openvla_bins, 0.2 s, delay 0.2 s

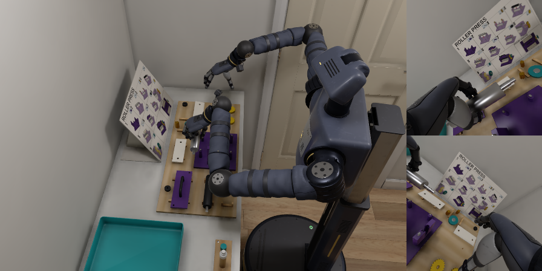R 74 -228 1717, 1 68 73, -100 -6 7, 96, tips 15 -12 123, 21 106 124, 4 106 125, -13 107 122, -28 104 102. L -31 2 1560, 1 68 73, 100 6 -6, 28, tips 15 -24 124, 24 -67 125, 6 -67 125, -10 -41 57, -22 -42 51. Base. Camera 2147, 0 -68 -73

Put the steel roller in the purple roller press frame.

128 128 128 128 128 128 255 128 128 128 128 128 128 128 128 128 128 128 128 128 128 128 158 122 146 128 128 128 36 128 128 128 128 128 128 128 128 128 128 128 128 128 128 128 128 128 128
